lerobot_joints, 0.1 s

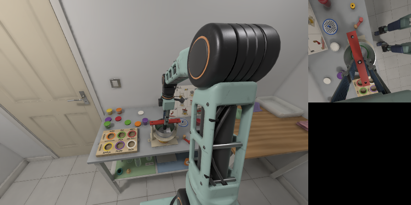R joints 4 17 3 108 -1 55 89, 471 -12 1062, 0 0 -100, -100 0 0, 29. Torso joints 406. Base. Camera 7 124 1557, 80 -10 -59, -13 -99 0
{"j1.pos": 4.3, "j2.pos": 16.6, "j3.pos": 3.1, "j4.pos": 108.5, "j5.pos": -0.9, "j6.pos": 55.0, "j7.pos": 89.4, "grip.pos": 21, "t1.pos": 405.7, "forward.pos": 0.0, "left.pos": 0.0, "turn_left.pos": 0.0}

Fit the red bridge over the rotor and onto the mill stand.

{"j1.pos": 4.3, "j2.pos": 16.9, "j3.pos": 3.0, "j4.pos": 108.9, "j5.pos": -0.9, "j6.pos": 54.3, "j7.pos": 89.4, "grip.pos": 14, "t1.pos": 405.7, "forward.pos": -0.1, "left.pos": 0.0, "turn_left.pos": 0.0}
